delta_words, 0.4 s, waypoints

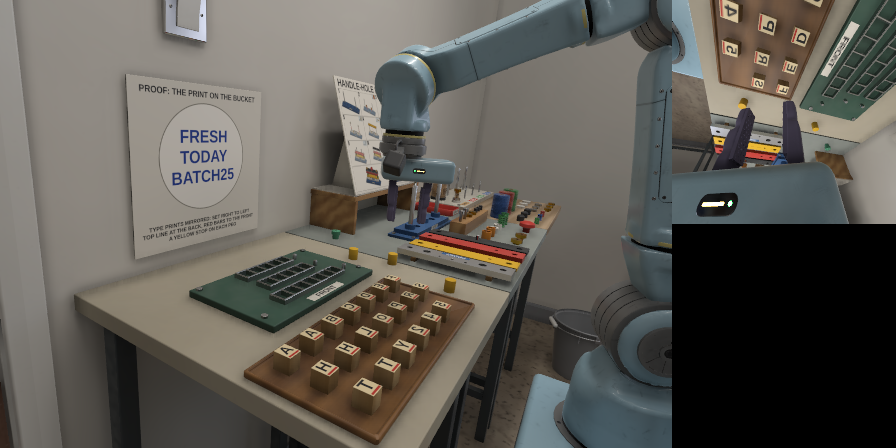R 102 136 618, 0 100 -1, -100 0 4, 35. Camera 291, 2 25 97, 100 -8 0

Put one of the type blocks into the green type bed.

R right 4 down 88 away 59 cw 27
